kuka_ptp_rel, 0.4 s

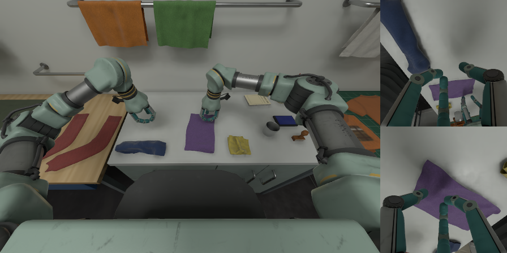R joints 86 24 -95 85 -121 96 37, 550 -92 474, 1 6 -100, -100 7 0, 25, tips 0 -43 146, 8 5 146, -8 5 147. L joints 69 43 -59 112 124 -123 -58, 485 186 544, 9 -18 -98, 95 30 4, 25, tips 0 43 146, 9 -5 147, -8 -4 146. Torso joints 347. Base. Head 0 52. Camera 102 1 974, 62 0 -79, 0 -100 0

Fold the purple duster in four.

R: PTP_REL {A1 -0.63, A2 4.11, A3 1.40, A4 6.73, A5 -0.39, A6 -0.64, A7 4.12}
R: GRIP(25.8)
L: PTP_REL {A1 -0.30, A2 -8.33, A3 -2.45, A4 -3.47, A5 -1.52, A6 -1.96, A7 -0.83}
L: GRIP(26.0)
SET_torso({t1 -1.1})
